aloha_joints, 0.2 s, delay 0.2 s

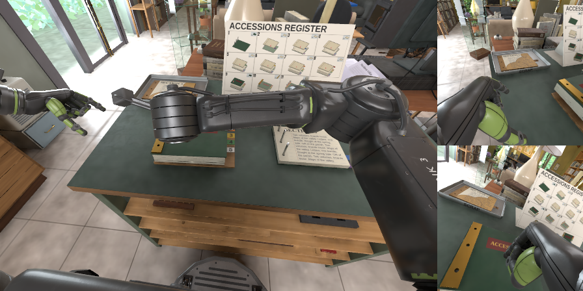R joints 95 -1 -85 106 48 -102 115, 429 132 103, 21 20 -96, 97 -17 18, 0, tips 21 44 80, 17 47 124, 6 44 75, -10 40 66, -20 34 61. L joints 79 94 -76 95 125 -52 5, 445 427 96, 4 -61 -79, -100 -4 -2, 61, tips 15 5 124, 15 -98 125, 6 -44 74, -10 -40 66, -22 -39 59. Torso joints 323. Base. Head 7 49. Camera 99 14 429, 65 8 -75, 12 -99 0
[1.372, 1.642, -1.321, 1.664, 2.189, -0.909, 0.092, 0.63, 0.015, 0.005, 0.124, 0.015, -0.098, 0.125, 0.006, -0.044, 0.074, -0.010, -0.040, 0.066, -0.022, -0.039, 0.059, 1.665, -0.026, -1.491, 1.855, 0.835, -1.782, 2.009, 0.00, 0.021, 0.044, 0.080, 0.017, 0.047, 0.124, 0.006, 0.044, 0.075, -0.010, 0.040, 0.066, -0.020, 0.034, 0.061, 0.323, 0.000, 0.000, 0.000, 0.120, 0.852]

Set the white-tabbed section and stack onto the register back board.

[1.371, 1.642, -1.324, 1.655, 2.198, -0.911, 0.081, 0.63, 0.015, 0.005, 0.124, 0.015, -0.097, 0.125, 0.006, -0.044, 0.074, -0.010, -0.040, 0.066, -0.021, -0.039, 0.059, 1.666, -0.035, -1.492, 1.846, 0.836, -1.783, 2.009, 0.00, 0.021, 0.044, 0.080, 0.017, 0.048, 0.125, 0.006, 0.043, 0.074, -0.010, 0.040, 0.066, -0.020, 0.034, 0.061, 0.323, 0.000, -0.105, 0.002, 0.120, 0.852]
